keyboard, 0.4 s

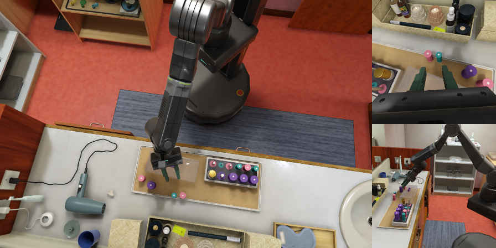R -56 955 58, 19 74 -64, -97 6 -22, 34. Camera 1073, 0 96 27, 100 0 0

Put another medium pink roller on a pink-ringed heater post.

> a87 f25 s2 i6 e14 j2
